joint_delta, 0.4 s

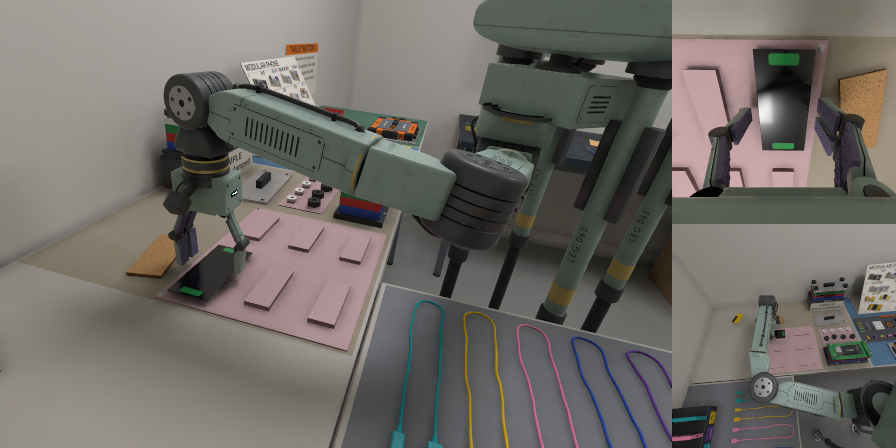R joints -38 97 81 90 -97 -99 81, 770 -70 33, 0 0 -100, 73 -69 0, 81. Torso joints 605. Base. Camera 867 466 381, -45 -76 -46, -88 47 9

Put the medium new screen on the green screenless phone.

R499491505505509506504500 B500500500
